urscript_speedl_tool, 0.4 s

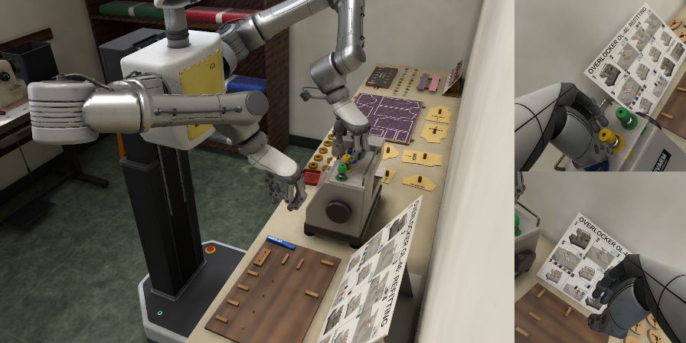R 36 603 783, 0 100 0, 90 0 -43, 24, tips 15 31 134, 25 71 135, 7 71 135, -11 43 71. L 224 620 1005, -1 100 0, -63 0 77, 25, tips 15 -30 134, 26 -71 135, 7 -71 136, -11 -44 66. Base. Camera 894, -2 55 83, 100 4 0

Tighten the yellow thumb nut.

speedl(in_tool([-0.001, -0.001, 0.000, 0.00, 0.00, 0.00]), a=5) # right
rq_move(196) # right
set_thumb([0.000, 0.000, 0.000]) # right
set_index([0.000, 0.000, 0.000]) # right
set_middle([0.000, 0.000, 0.000]) # right
set_ring([0.000, 0.000, 0.000]) # right
speedl(in_tool([0.002, -0.001, -0.013, 0.01, 0.00, -1.99]), a=5) # left
rq_move(194) # left
set_thumb([0.000, 0.000, 0.003]) # left
set_index([0.000, 0.000, 0.000]) # left
set_middle([0.000, 0.000, 0.000]) # left
set_ring([0.000, 0.000, 0.004]) # left
set_base([0.000, 0.000, 0.000])
